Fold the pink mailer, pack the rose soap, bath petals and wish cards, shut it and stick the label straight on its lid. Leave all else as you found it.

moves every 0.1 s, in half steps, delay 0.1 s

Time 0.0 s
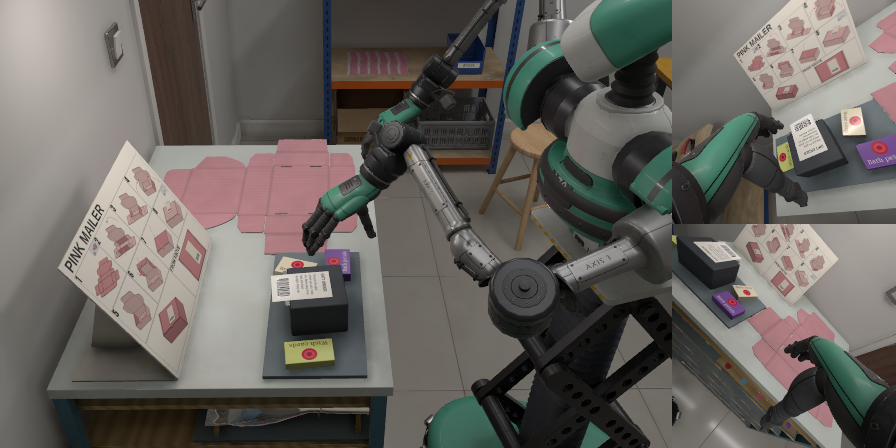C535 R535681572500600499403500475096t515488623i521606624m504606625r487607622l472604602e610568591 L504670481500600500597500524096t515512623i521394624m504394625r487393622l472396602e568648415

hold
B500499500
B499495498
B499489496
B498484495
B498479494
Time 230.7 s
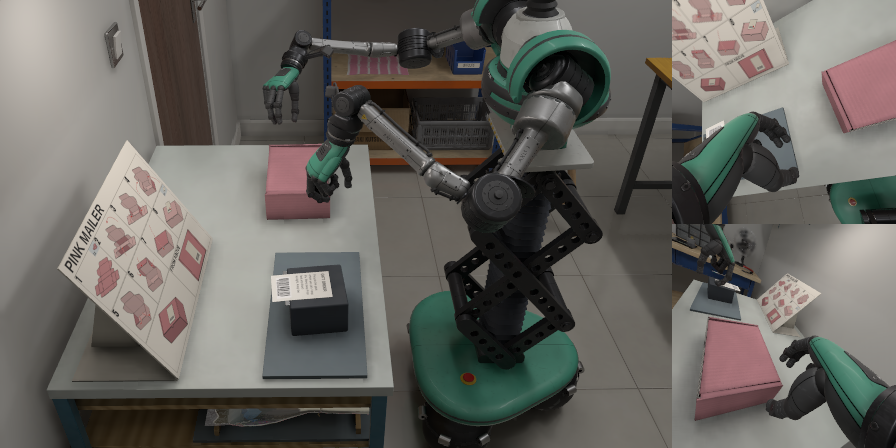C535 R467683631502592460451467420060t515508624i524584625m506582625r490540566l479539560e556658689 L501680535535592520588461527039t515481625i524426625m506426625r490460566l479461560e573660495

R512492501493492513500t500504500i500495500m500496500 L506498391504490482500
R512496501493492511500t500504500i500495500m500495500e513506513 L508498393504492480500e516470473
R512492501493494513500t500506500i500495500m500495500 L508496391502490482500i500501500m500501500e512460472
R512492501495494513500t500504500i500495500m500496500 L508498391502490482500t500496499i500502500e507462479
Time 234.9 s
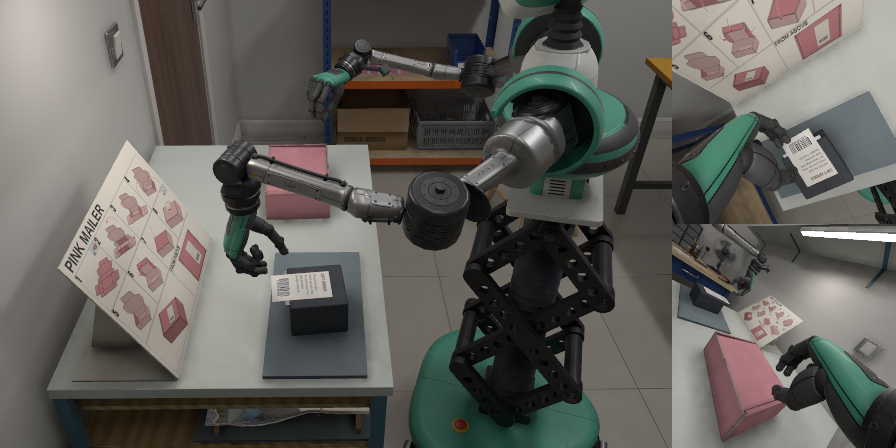C535 R491678625466583455451444433020t515529625i524564625m506565625r490540566l478539560e597665657 L470679477564576511575435512036t515479624i524428625m506427625r490460566l479461560e540634450

B498514486
hold
hold
hold
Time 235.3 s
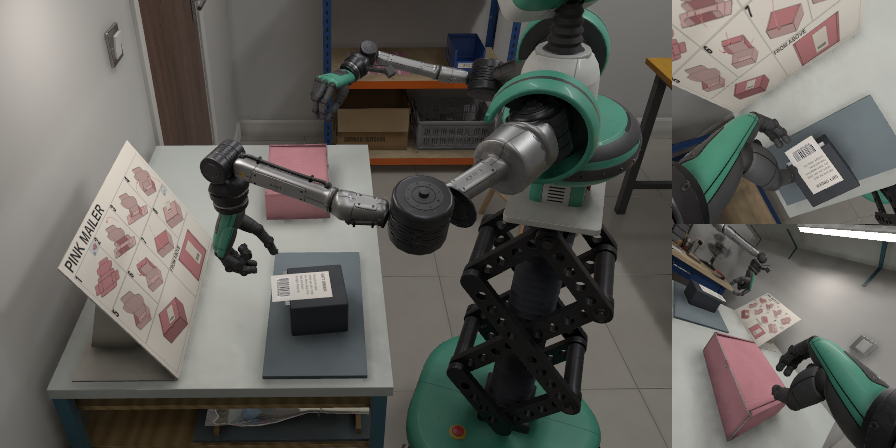C535 R493678625464583457449444435020t515529625i524564625m506565625r490540566l478539560e601665651 L467679478564576508576435509036t515479624i524428625m506427625r490460566l479461560e534634447

hold
hold
L500528500502500490500
L501554504502500482500
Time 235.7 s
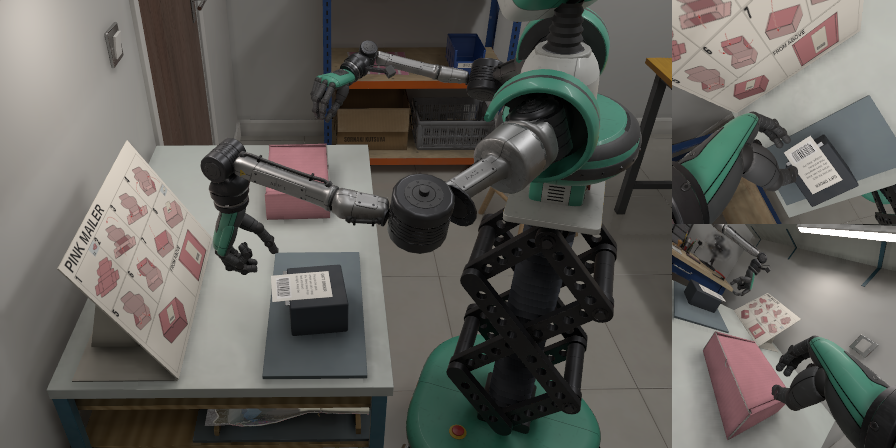C535 R493678625464583457449444435020t515529625i524564625m506565625r490540566l478539560e601665651 L467679478564576508576435509036t515479624i524428625m506427625r490460566l479461560e534634447

L500570508503500478500
L499566506503500478500
L500556502502500482500
L504542501501500488500
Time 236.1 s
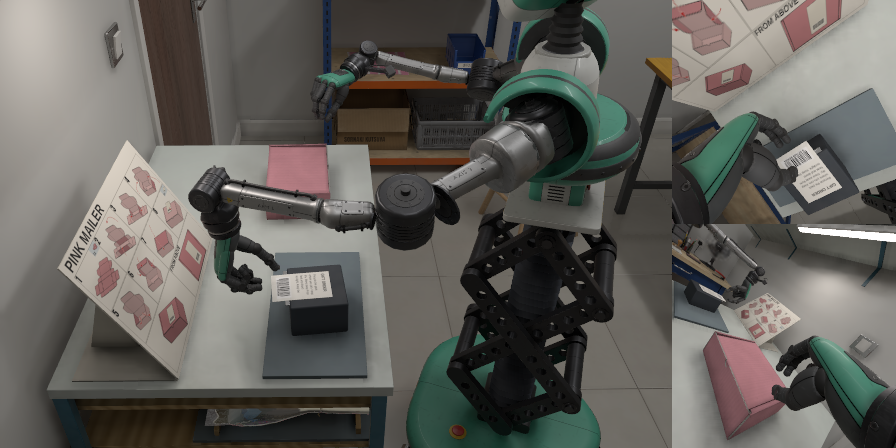C535 R493678625464583457449444435020t515529625i524564625m506565625r490540566l478539560e601665651 L467693479576565510564424508036t515479624i524428625m506427625r490460566l479461560e529638455

L510526500502500492500
L516516502501500494500
L522508503
L524502503
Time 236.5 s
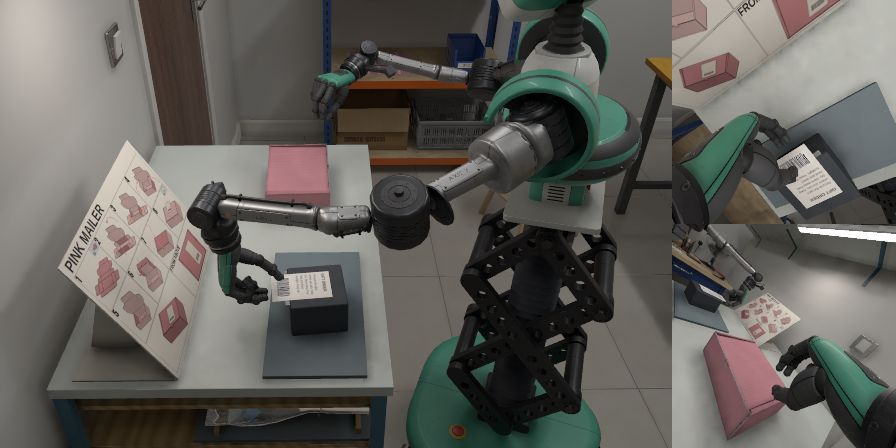C535 R493678625464583457449444435020t515529625i524564625m506565625r490540566l478539560e601665651 L470698479579560510559420507036t515479624i524428625m506427625r490460566l479461560e528641459

L516500500
hold
hold
Lt500497500i500503500m500502500
Lt500495500i500505500m500504500
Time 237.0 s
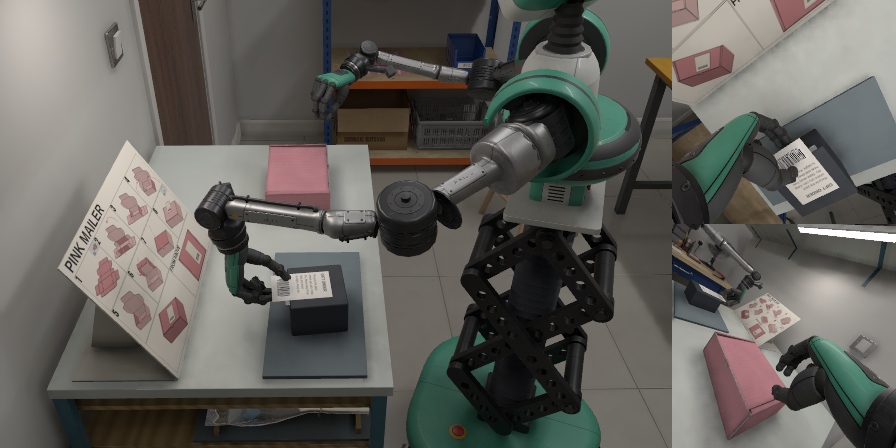C535 R493678625464583457449444435020t515529625i524564625m506565625r490540566l478539560e601665651 L472698480579560510560420507036t515479624i524428625m506427625r490460566l479461560e530641455

Lt500495500i500505500m500504500
Lt500495500i500505500m500504500
Lt500495500i500505500m500504500
Lt500495500i500505500m500504500
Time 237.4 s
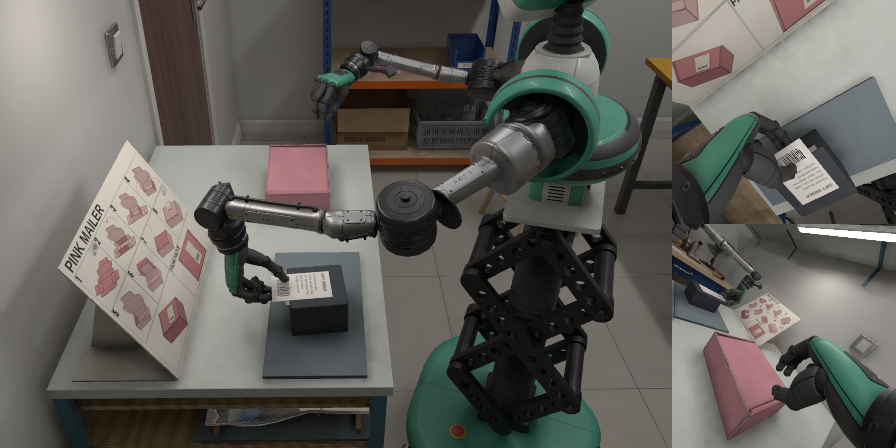C535 R493678625464583457449444435020t515529625i524564625m506565625r490540566l478539560e601665651 L472698480579560510560420507026t515474625i524433625m506432625r490460566l479461560e530641455

Lt500495500i500505500m500504500
Lt500496500i500505500m500504500
Lt500495500i500505500m500504500
Lt500495500i500505500m500504500
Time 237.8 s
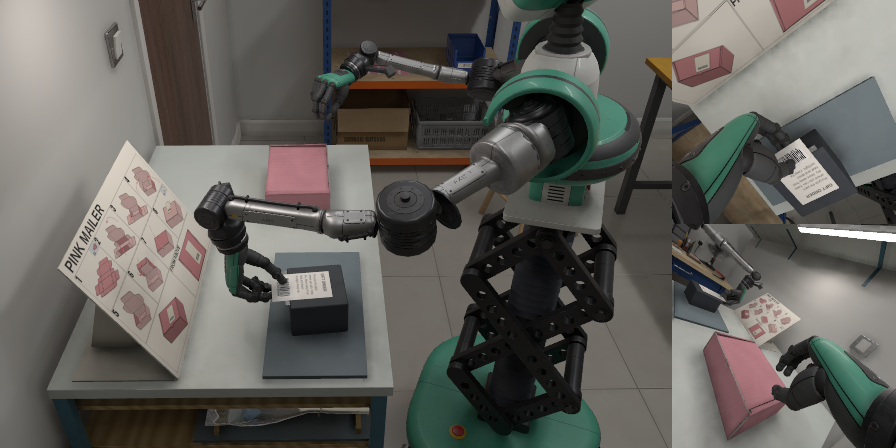C535 R493678625464583457449444435020t515529625i524564625m506565625r490540566l478539560e601665651 L472698480579560510560420507014t515468625i524440626m506437625r490460566l479461560e530641455

Lt500495500i500506500m500504501
Lt500495500i500506500m500504501
Lt500495500i500505500m500505500
Lt500500499i500502499m500506499
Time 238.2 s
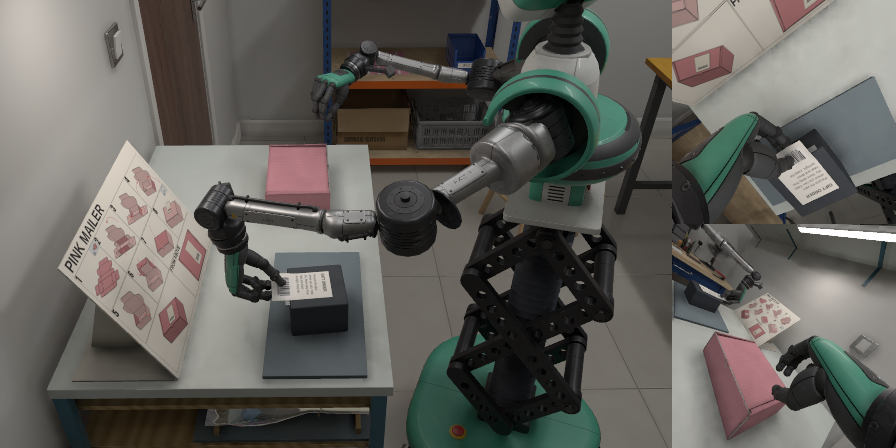C535 R493678625464583457449444435020t515529625i524564625m506565625r490540566l478539560e601665651 L472698480579560510560420507003t515462625i524446626m506442626r490460566l479461560e530641455

Lt500500499m500506499
Lt501490497i499506498m500502499l500500499
Lt501483495i498507498m499503497r500500497l500500498
Lt502479493i497509497m499505496l500500497
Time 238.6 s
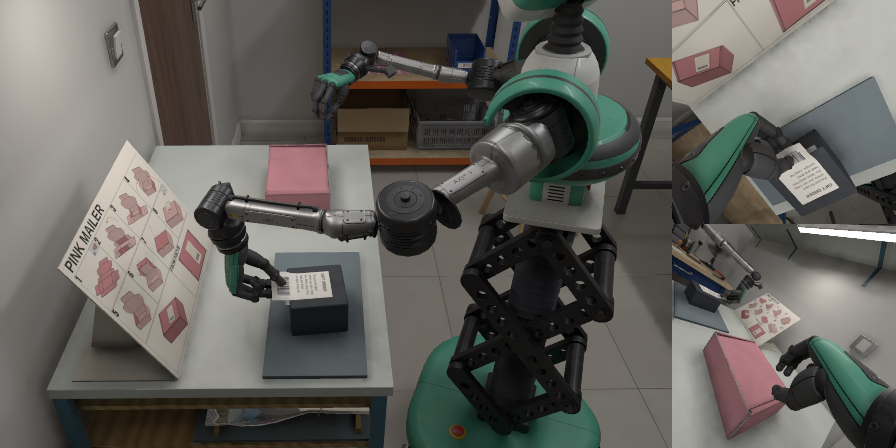C535 R493678625464583457449444435020t515529625i524564625m506565625r490540566l478539560e601665651 L472698480579560510560420507000t515462624i524448626m506447625r490460566l479461559e530641455

Lr500500497l501500497
Lr500500497
Li498509497m500506497l501499498
Lr499500497l500500498
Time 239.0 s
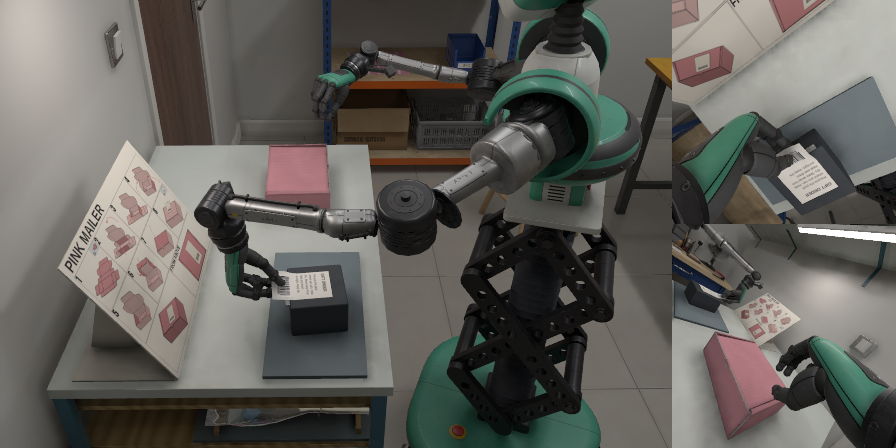C535 R493678625464583456449444435020t515529625i524564625m506565625r490540566l478539560e601665651 L472698480579560510559420507000t515460624i523449626m506448624r491460562l479461556e530641455

hold
L500500500m499505497r500500497l500500498
L500488500499500506500
L500472498497500512500
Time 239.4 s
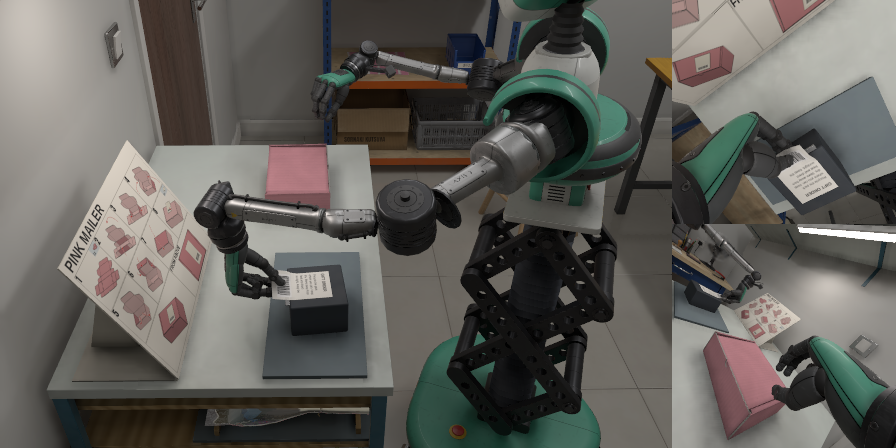C535 R493678625464583456449444435020t515529625i524564625m506565625r490540566l478539560e601665651 L472697480579560510559420507000t514460625i524450626m506448624r490460559l479461553e530641455

L502452498498500518500i498507497r500499498l500499499
L506434499497500522500
L514422501497500524500
L518416502496500526500r499499499l500499499
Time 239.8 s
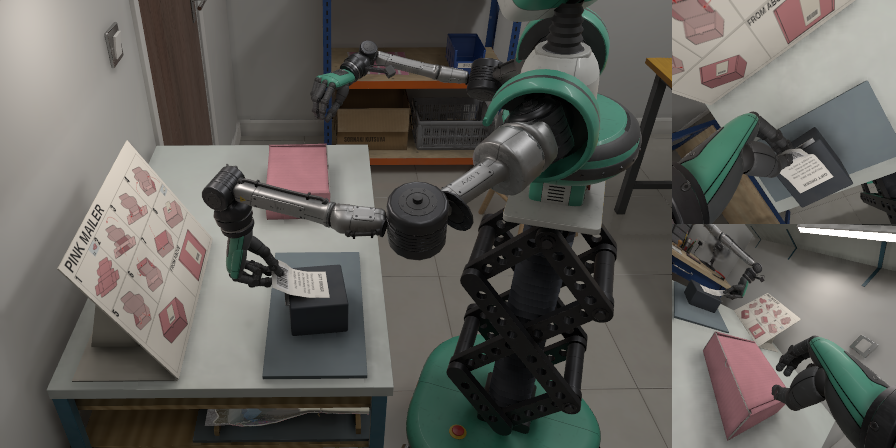C535 R493678625464583456449444435020t515529625i524564625m506565625r490540566l478539560e601665651 L473689480572568509568427509000t514459624i524449626m505447624r490459557l479460552e534638448

L520414502498500526500
L521420505499504524500
L525450516499516514500i497509496r500498499
L531482527500530502500
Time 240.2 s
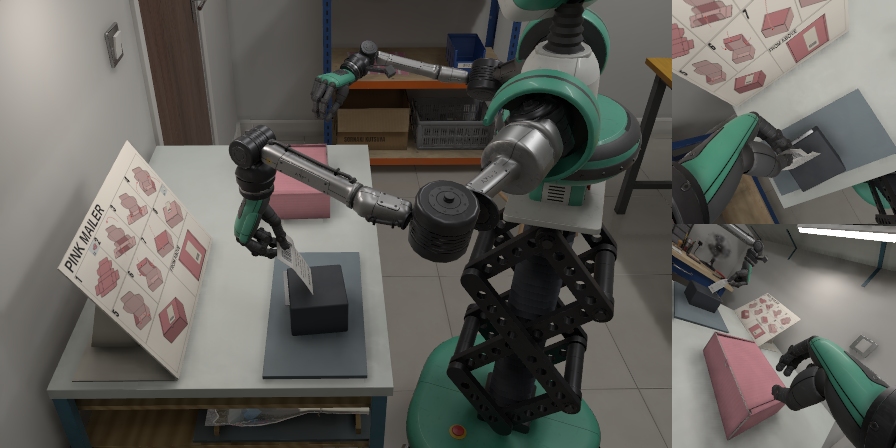C535 R493678625464583456449444435020t515529625i524564625m506565625r490540566l478539560e601665651 L476673480558581507581441509000t514459624i524449626m505447624r490458556l478459551e542631439

L533500534499538494500
L533502536500540492500e495500505
L533502534499538494500e495496503
L534502532499538494500
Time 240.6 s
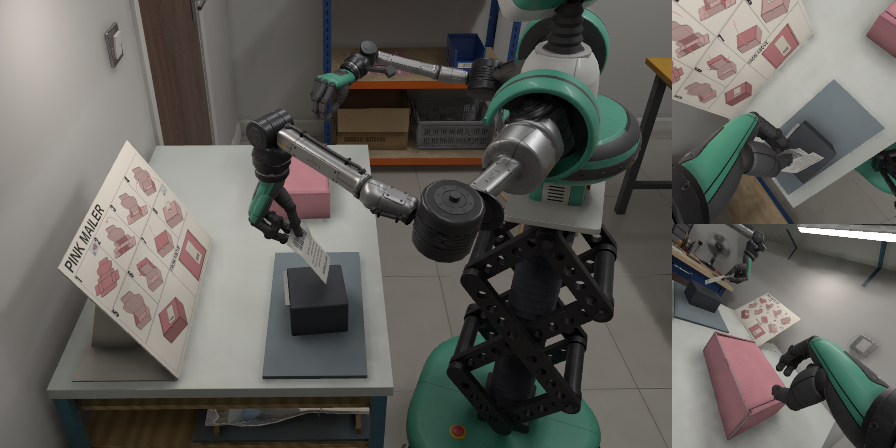C535 R493678625464583457449444435020t515529625i524564625m506565625r490540566l478539560e601665651 L483671486559581492580441490000t514458624i524449626m505447624r490457556l478459551e543630438

L533502528499538494500
L530500529499540494500
L529502527499538496500
L529502527497538495500
